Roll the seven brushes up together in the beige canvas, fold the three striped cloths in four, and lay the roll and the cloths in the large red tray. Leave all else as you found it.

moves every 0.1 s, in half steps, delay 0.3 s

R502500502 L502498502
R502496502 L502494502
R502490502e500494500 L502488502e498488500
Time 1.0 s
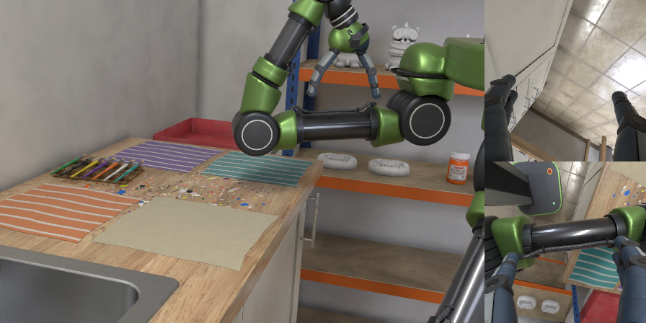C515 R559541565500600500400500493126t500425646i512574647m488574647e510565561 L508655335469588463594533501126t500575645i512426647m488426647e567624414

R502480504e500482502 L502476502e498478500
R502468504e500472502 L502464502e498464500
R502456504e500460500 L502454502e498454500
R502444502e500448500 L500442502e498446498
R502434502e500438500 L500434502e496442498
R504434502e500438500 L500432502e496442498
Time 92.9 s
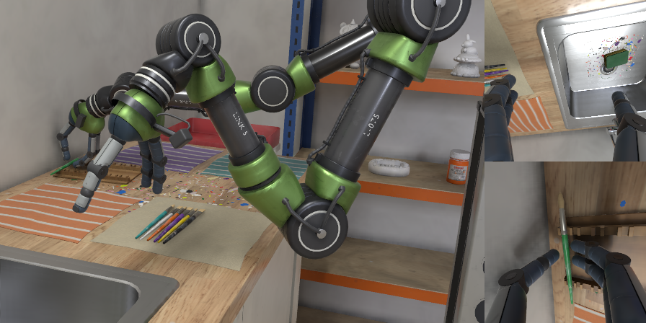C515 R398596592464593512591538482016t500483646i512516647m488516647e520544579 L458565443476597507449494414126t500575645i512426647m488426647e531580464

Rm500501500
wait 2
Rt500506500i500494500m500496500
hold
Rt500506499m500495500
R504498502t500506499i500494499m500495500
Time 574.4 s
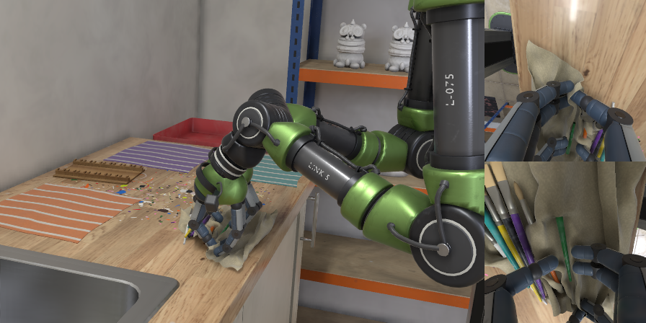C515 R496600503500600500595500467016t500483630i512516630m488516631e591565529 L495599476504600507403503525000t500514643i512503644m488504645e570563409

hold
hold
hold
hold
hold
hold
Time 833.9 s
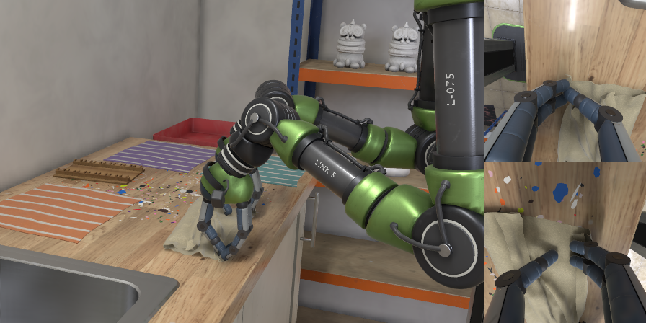C515 R501599522503600499598497481015t500482645i512514646m488513646e600564529 L497599473502600499404502526000t500506645i512497647m488497647e570562408

hold
hold
hold
hold
hold
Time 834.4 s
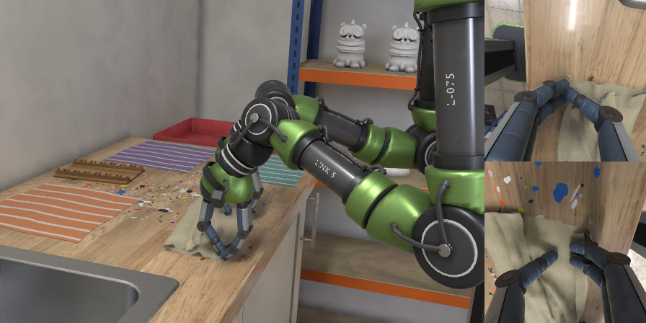C515 R501599522503600499598497481015t500482645i512514646m488513646e600564529 L497599473502600499404502526000t500506645i512497647m488497647e570562408

hold
hold
hold
hold
hold
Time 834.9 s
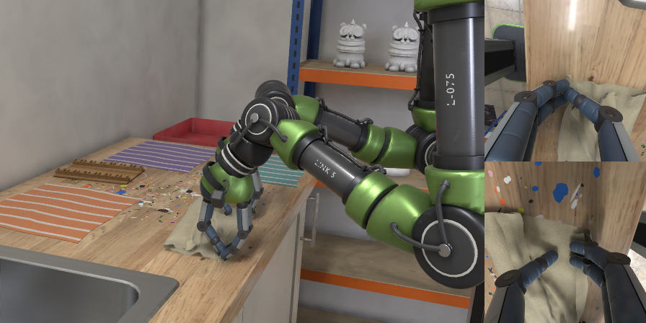C515 R501599522503600499598497481015t500482645i512514646m488513646e600564529 L497599473502600499403502526000t500506645i512497647m488497647e570562408

hold
hold
hold
hold
hold
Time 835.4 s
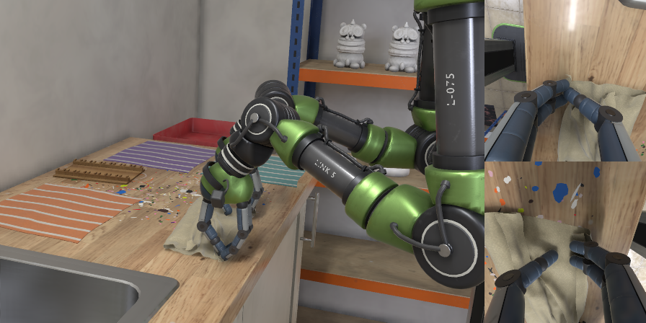C515 R501599522503600499598497481015t500482645i512514646m488513646e600564529 L497599473502600499404502526000t500506645i512497647m488497647e570562408

hold
hold
hold
hold
hold
hold
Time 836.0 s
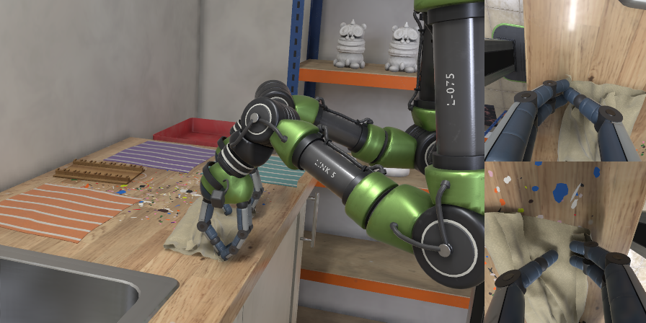C515 R501599522503600499598497481015t500482645i512514646m488513646e600564529 L497599473502600499404502526000t500506645i512497647m488497647e570562408

hold
hold
hold
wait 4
R506500500
R510500497t500498501i500501501m500502501
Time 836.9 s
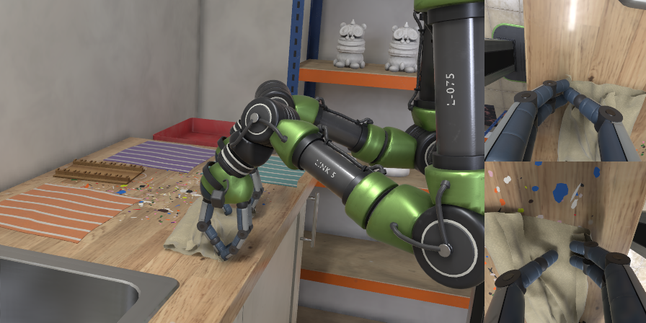C515 R501599522503600499598497481015t500482645i512514646m488513646e600564529 L497599473502600499404502526000t500506645i512497647m488497647e570562408

R514502497t500497501i500504501m500505501
R516502497i500506500m500508500
R520502497t500498500i500506500m500507500
R520502497t500498500
R520502497
R520502499
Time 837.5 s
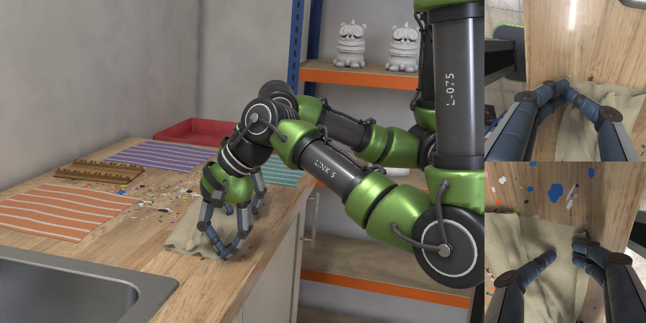C515 R503599522503600499598497481022t500479645i512518646m488518647e601564530 L497599473502600499404502526000t500506645i512497647m488497647e570562408

R520502499
R520502499
R520502497
R520502497t500500501
R520502497
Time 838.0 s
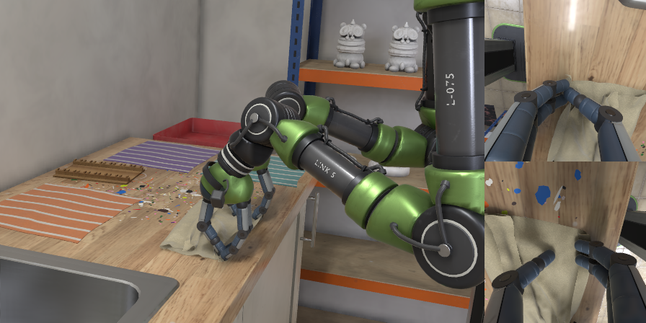C515 R507599521503600499598497481026t500477645i512521647m488521647e605564530 L497599473502600499404502526000t500506645i512497647m488497647e570562408

R520502499
R520504497t500501500
R520504497
R518504497
R516504499
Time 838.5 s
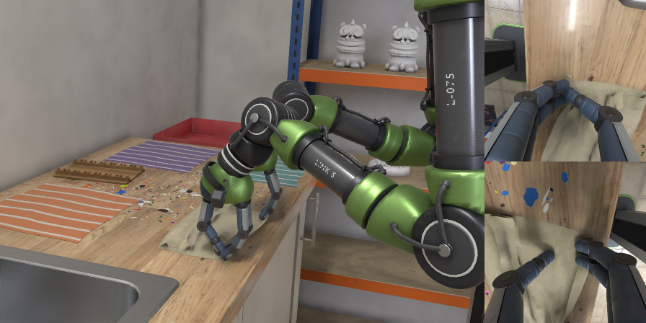C515 R510599521503600499598497481027t500477646i512521647m488521647e608563531 L497599473502600499404502526000t500506645i512497647m488497647e570562408

R512504499
Rt500501500
hold
hold
hold
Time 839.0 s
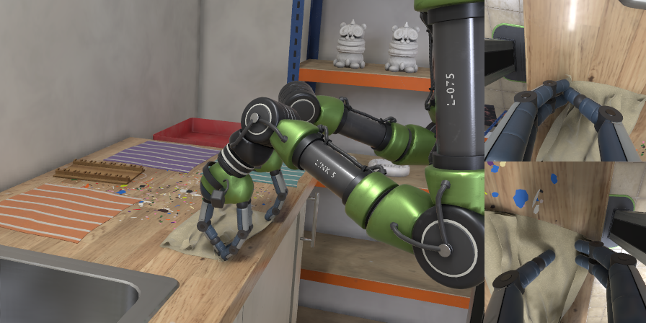C515 R513599520503600499598497481026t500478646i512521647m488521647e611562532 L497599473502600499404502526000t500506645i512497647m488497647e570562408

hold
hold
hold
hold
hold
hold
